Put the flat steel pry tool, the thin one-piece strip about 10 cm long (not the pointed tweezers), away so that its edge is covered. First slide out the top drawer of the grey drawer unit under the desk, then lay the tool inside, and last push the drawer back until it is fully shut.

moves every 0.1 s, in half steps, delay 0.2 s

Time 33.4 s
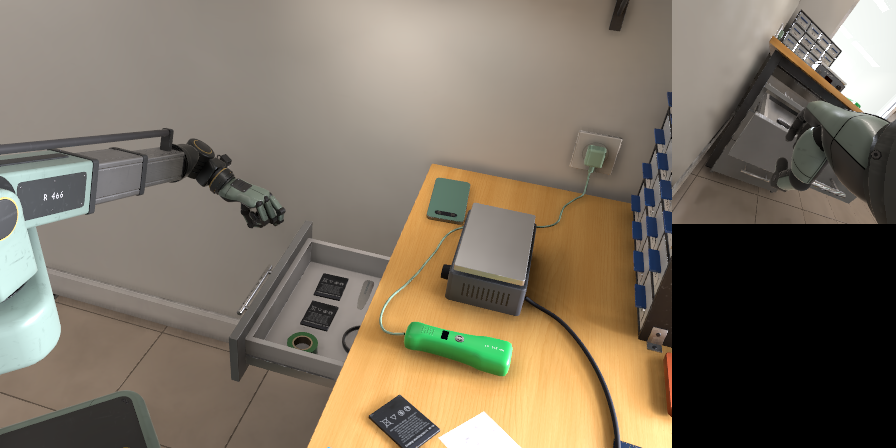C536 R472741570540590480579456459017t517524607i517569608m506543574r490540566e421700567

R551532483
R561514481500500500500
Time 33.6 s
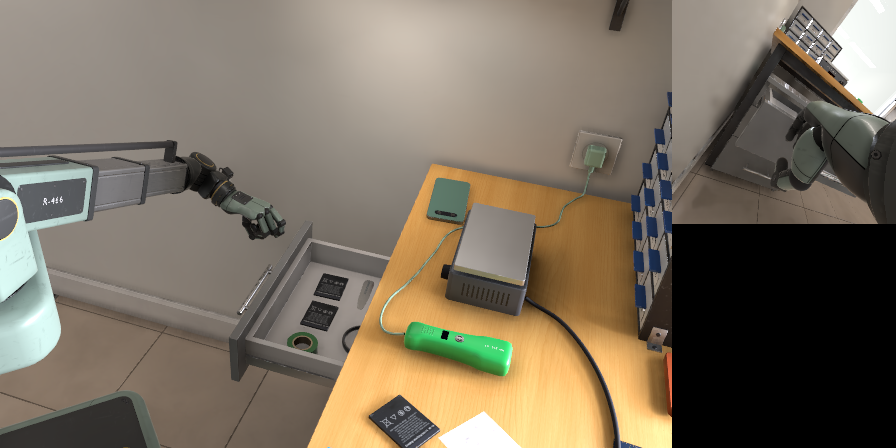C536 R474747570540589479579455459017t517524607i517569608m506543574r490540566e423705567

R573504478
R587500473
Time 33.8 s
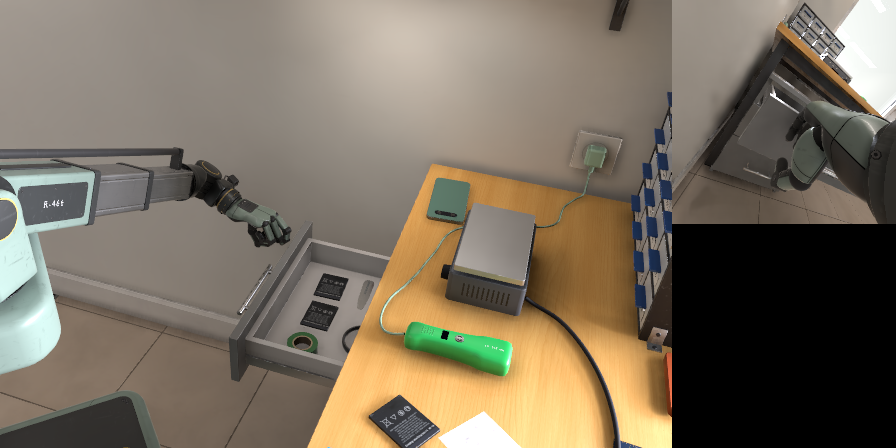C536 R479750568540589479579455459017t517524607i517569608m506543574r490540566e428706566

R607500468i500502500
R620500464
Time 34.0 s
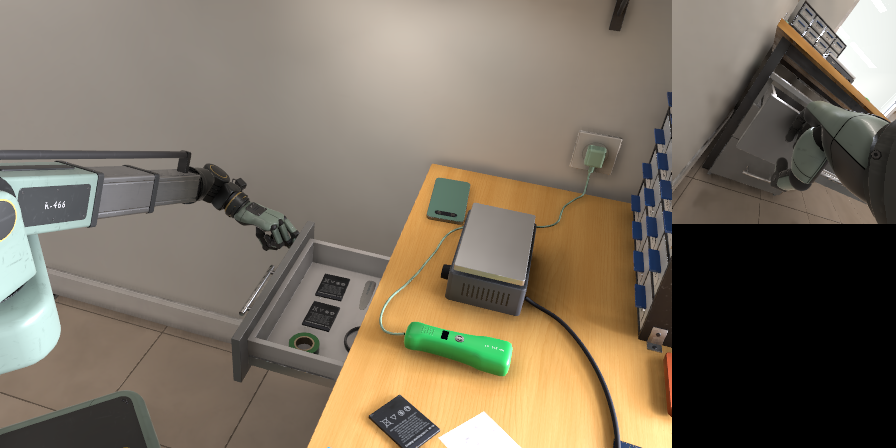C536 R484750566541589479579454459017t517524607i517568607m506543574r490540566e433707564

R630500461
R636498461
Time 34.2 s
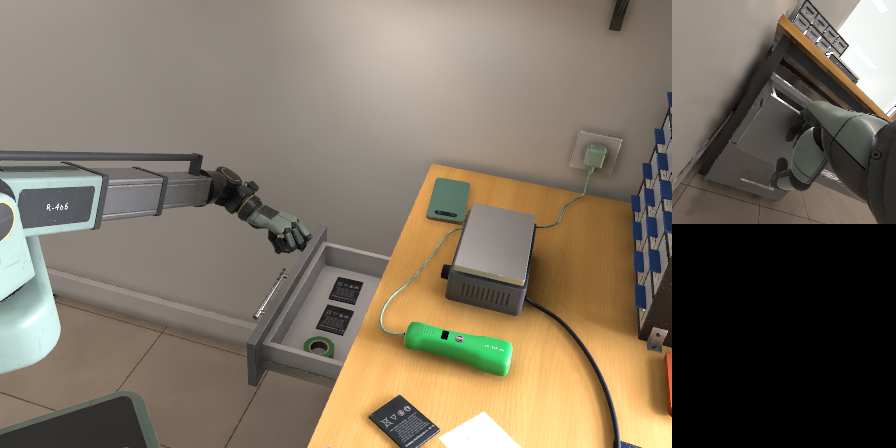C536 R493750564541589479579454459017t517524607i517568607m506543574r490540566e441707562

R636498461i500502501
R636498461
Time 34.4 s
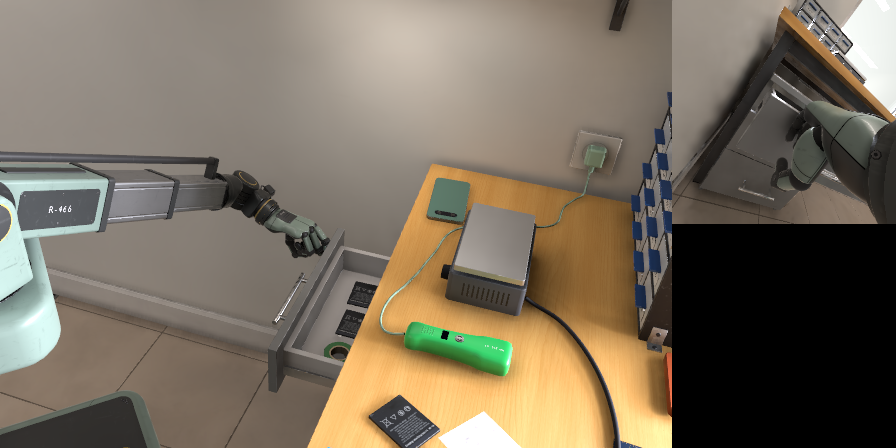C536 R504751560541589479579454459017t517524607i517569607m506543574r490540566e451707559

R632498461
R626500463
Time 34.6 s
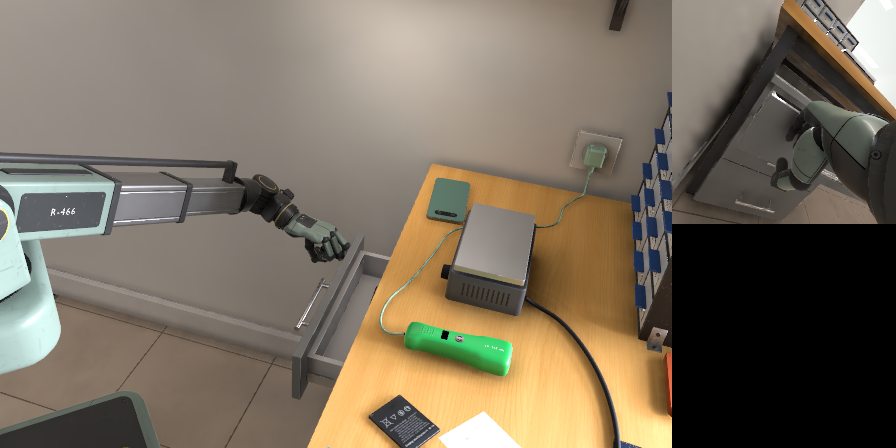C536 R519750555540589479579454458017t517524607i517569608m506543574r490540566e462707556

R610500466
R589500473
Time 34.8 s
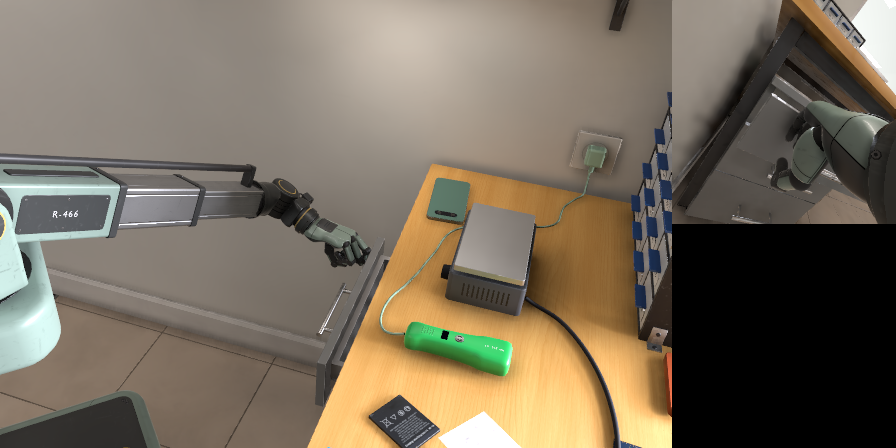C536 R530750552540589479579454458017t517524607i517569608m506543574r490540566e471707553

R567498478i500501500
R549498485500500500500i500501499
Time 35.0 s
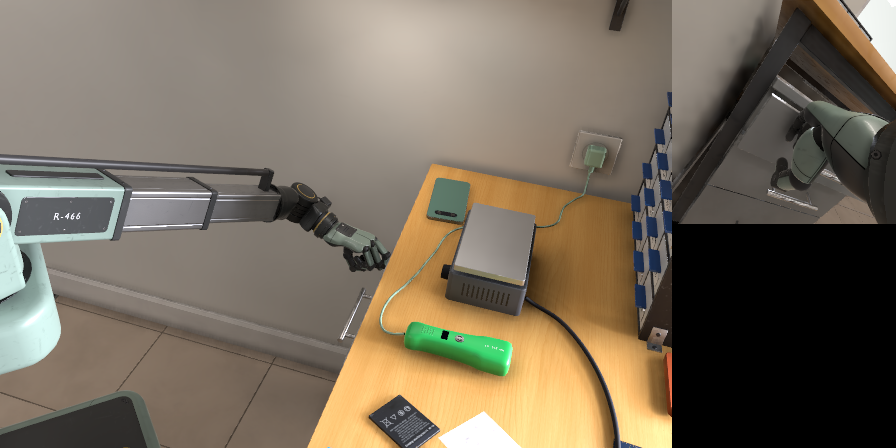C536 R537751550540589479579455459018t517524607i517570608m506543574r490540566e479707551

R532498490i500500499
hold
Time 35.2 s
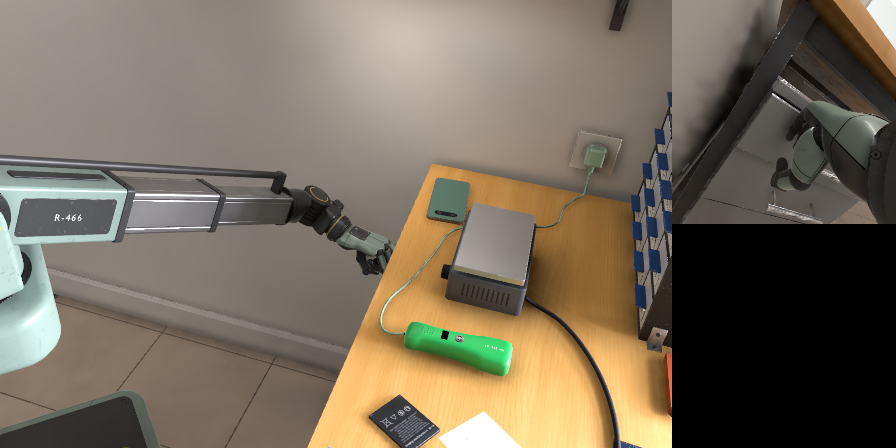C536 R542751548540589479579455459018t517524607i517571608m506543574r490540566e483707550

hold
hold
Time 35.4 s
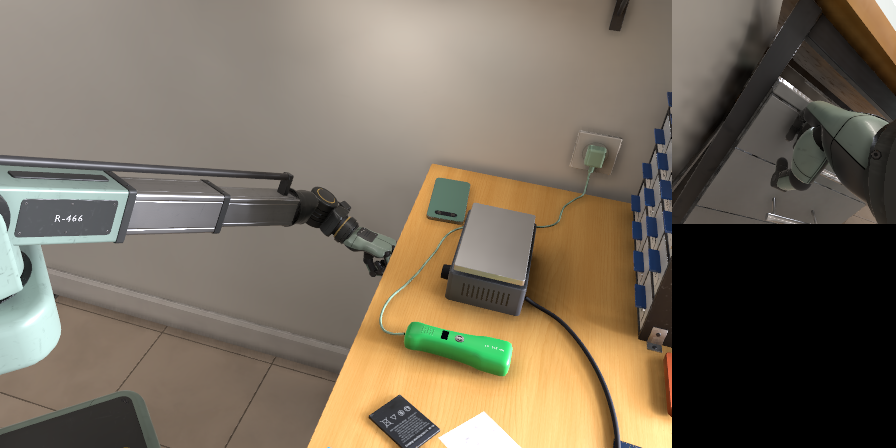C536 R544750547541589479578454459017t517524607i517568607m506543574r490540566e484708550

hold
R480498505t500497500i499506501
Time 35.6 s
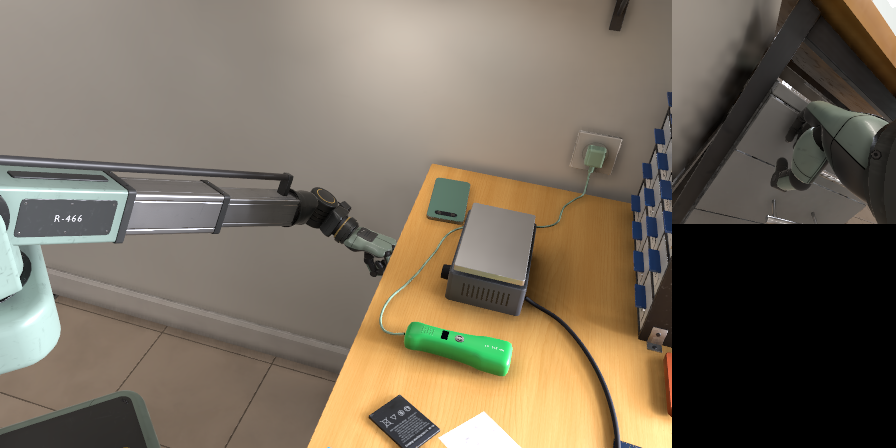C536 R544750547542588479578453459016t517524607i517568607m506543574r490540566e484708550

R453492514t500494500i499511501
R419476524t499491502i498514502
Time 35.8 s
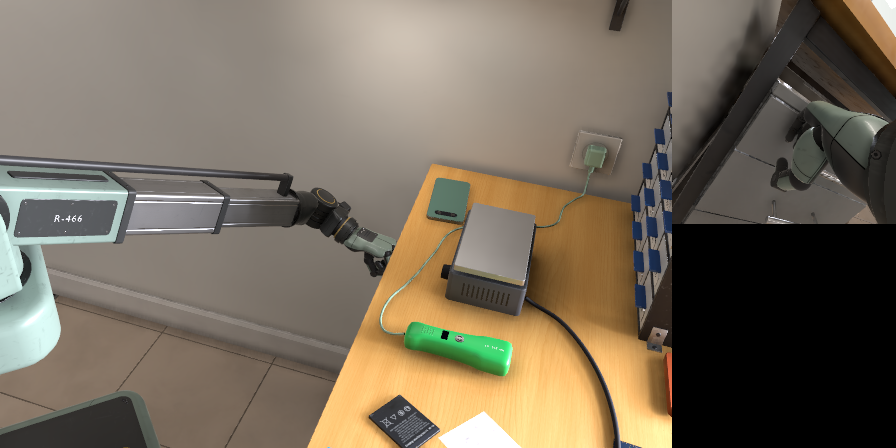C536 R544750547542588478578453459018t517524607i517569607m506544574r490540566e484708550

R403460527t498489507i498510506
R413454525t498489511i499507510
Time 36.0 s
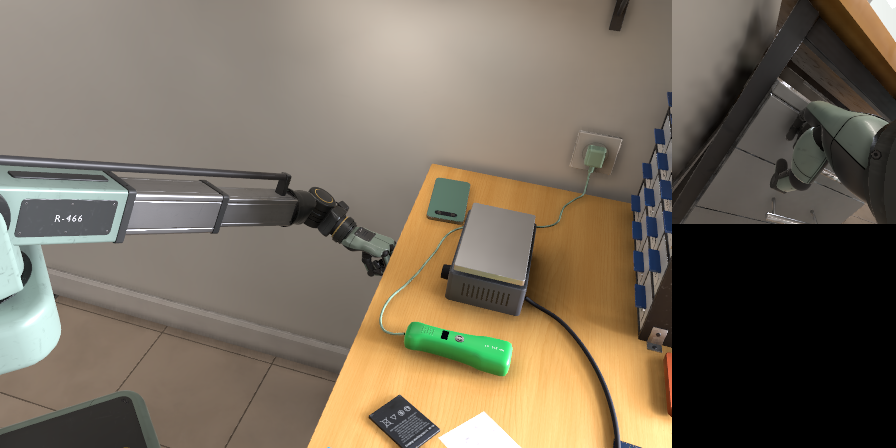C536 R538749549541589479578454459027t517519607i516578608m506544574r490540566e478706551

R435460517t499490513i500508514
R464474510t502490511
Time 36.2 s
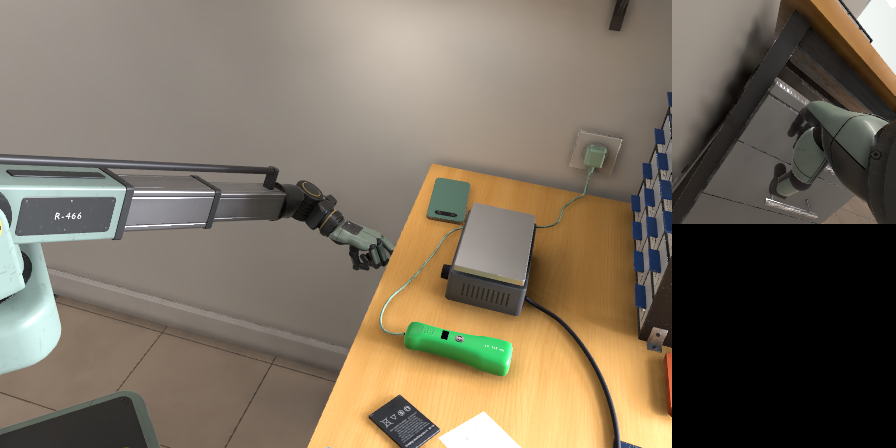C536 R529745552541589479579454459038t515511614i515584614m506544574r490540566e471702553

R484488505t503490506i500510506
Rt502490502i500508502
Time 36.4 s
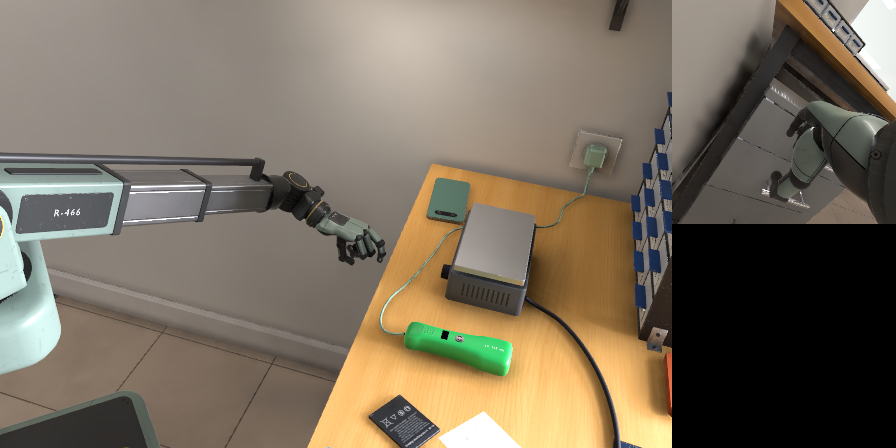C536 R526743553541589479579454459045t515506620i515589622m506544574r490540566e467700554

Rt499489500i500511500
Rt500489499i501509498
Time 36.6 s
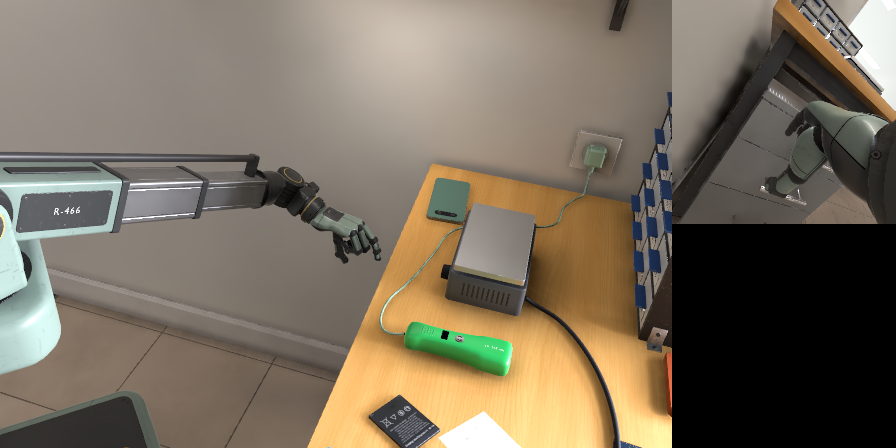C536 R525742553540589479579454459055t517500624i515595625m506544574r490540566e466699554

Rt498493499
hold
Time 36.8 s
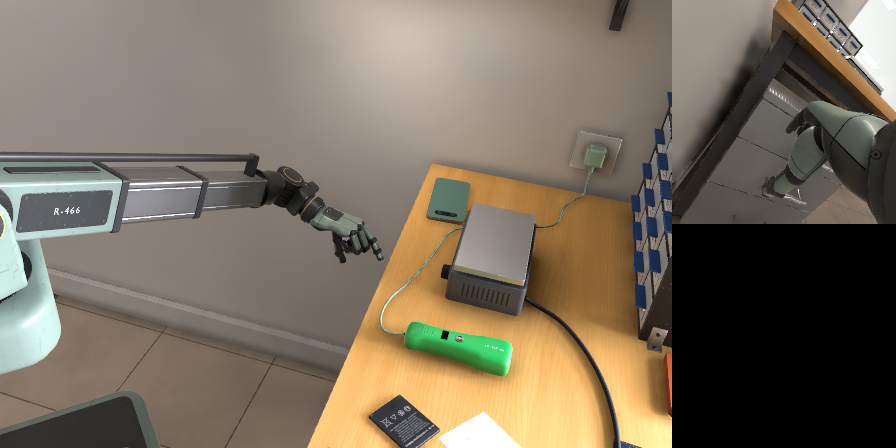C536 R525742553540589479579454459068t516490624i515603624m506544574r490540566e466699554

R500498500
hold
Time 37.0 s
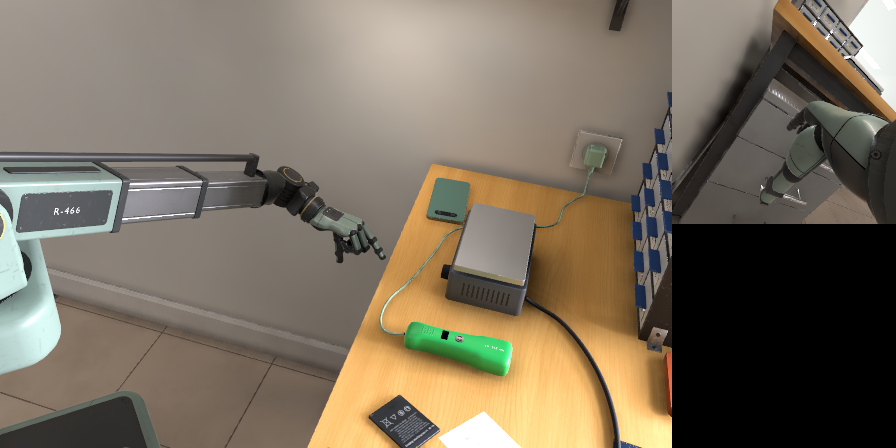C536 R525742553540589479579454459072t516488623i515606624m506544574r490540566e467699554

hold
hold
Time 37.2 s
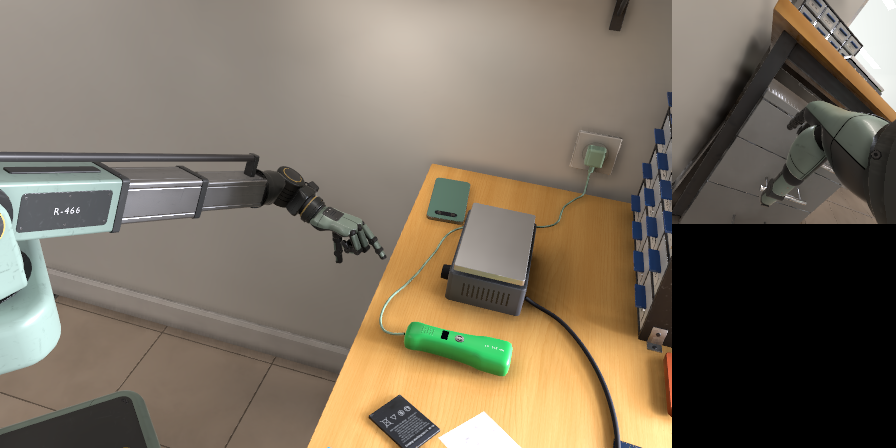C536 R525742554540589479579454459072t515488623i516606623m506544574r490540566e466699554

hold
hold
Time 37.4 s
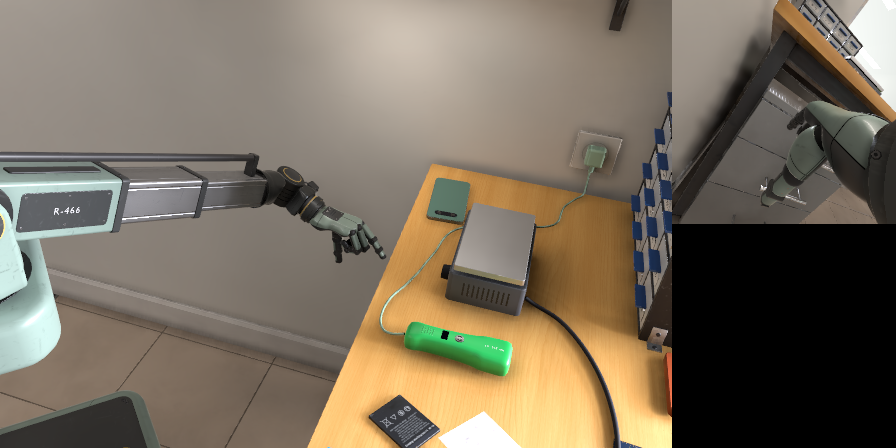C536 R525742554540589479579454459072t515488623i516606623m506544574r490540566e466699554

hold
hold
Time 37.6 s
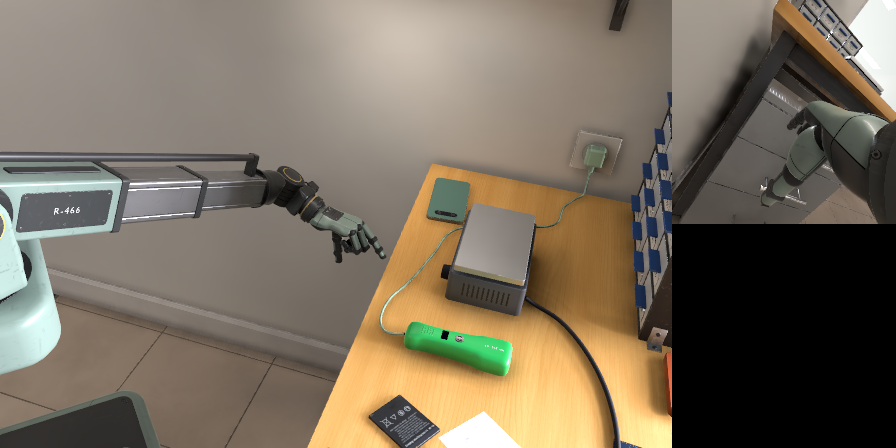C536 R525742554540589479579454459072t515488623i516606623m506544574r490540566e466699554

hold
hold
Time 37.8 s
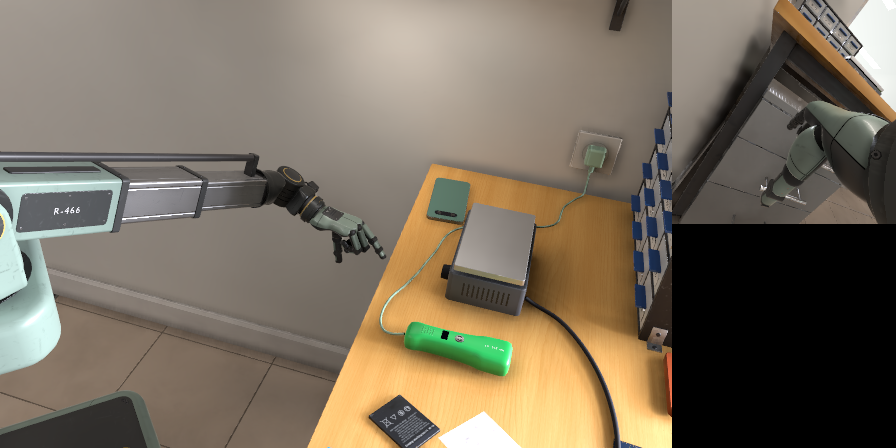C536 R525742554540589479579454459072t515488623i516606623m506544574r490540566e466699554

hold
hold
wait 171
done
